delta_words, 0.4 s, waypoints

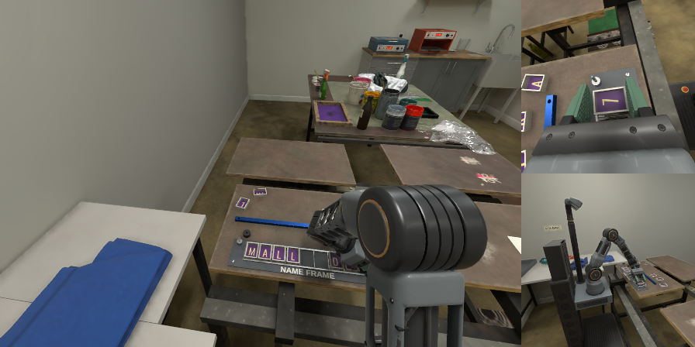R 318 578 356, 81 57 -12, -15 0 -99, 52. Base. Head 9 37. Camera 628, 0 61 79, 100 0 0

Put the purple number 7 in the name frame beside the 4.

R left 2 down 3 close 3 B500500500 E499500
